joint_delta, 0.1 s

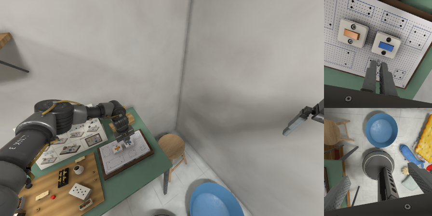R joints 166 61 -135 140 -84 40 -162, 310 -401 545, 0 0 -100, -64 -77 0, 110. L joints 76 22 -110 70 -62 -4 -3, 564 234 121, 0 0 -100, 61 -79 0, 8. Torso joints 933. Base. Head 1 43. Camera 133 0 834, 73 1 -69, 1 -100 0

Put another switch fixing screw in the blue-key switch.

R500499501502502501504500 L489475481454522516432497 B500500500
